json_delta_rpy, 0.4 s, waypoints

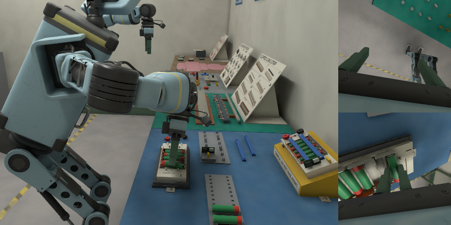R 356 -413 847, -20 -37 -91, -16 -90 40, 17. L 365 446 1071, 0 0 -100, 0 -100 0, 110. Base. Camera 220 -1155 1257, 16 93 -32, 99 -16 2

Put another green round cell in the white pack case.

{"right": {"position": {"x": 0.4, "y": 0.2, "z": -9.0}, "rotation": {"roll": -0.5, "pitch": -2.9, "yaw": -0.4}, "grip": 0.10}, "left": {"position": {"x": -0.1, "y": 0.1, "z": 0.0}}, "base": {"forward": 0.0, "left": -0.1, "turn_left": 0.0}}
